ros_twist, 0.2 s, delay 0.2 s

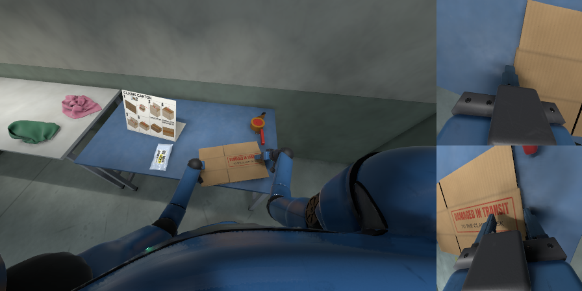R 511 -394 32, 44 27 -86, -7 -94 -33, 62. L 542 28 18, 42 -2 -91, -7 -100 -1, 0. Base. Head -12 56. Camera 99 -15 896, 55 -12 -83, -21 -98 0

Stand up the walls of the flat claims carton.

right_twist: {linear: {x: 0.003, y: 0.005, z: 0.014}, angular: {x: 0.00, y: 0.00, z: 0.00}}
right_gripper: {position: 0.060}
left_twist: {linear: {x: 0.000, y: 0.000, z: 0.000}, angular: {x: 0.00, y: 0.00, z: 0.00}}
left_gripper: {position: 0.000}
cmd_vel: {linear: {x: 0.000, y: 0.000}, angular: {z: 0.00}}
head: {pan: 0.00, tilt: 0.00}
